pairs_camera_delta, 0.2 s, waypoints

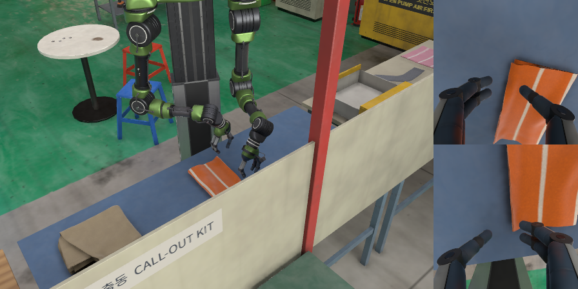R 29 17 2100, 2 82 57, -83 33 -46, 45, tips 0 -32 145, 12 31 146, -12 31 146. L 152 128 1943, 0 81 59, -76 39 -52, 45, tips 0 32 145, 12 -30 147, -12 -31 146. Base. Camera 1367, -4 -80 -60

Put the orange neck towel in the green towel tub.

R: position x=-24 y=+34 z=+1 rotation rx=-0.3 ry=+0.0 rz=+0.2 grip=-1 thumb thumb_x=+0 thumb_y=+0 thumb_z=+0 index index_x=+0 index_y=+0 index_z=+0 middle middle_x=+0 middle_y=+0 middle_z=+0 | L: position x=-21 y=+32 z=+4 rotation rx=-0.3 ry=-0.3 rz=+0.4 grip=+1 thumb thumb_x=+0 thumb_y=+1 thumb_z=+0 index index_x=+0 index_y=+0 index_z=+0 middle middle_x=+0 middle_y=-1 middle_z=+0 | base forward=+0 left=+0 turn_left=+0.0
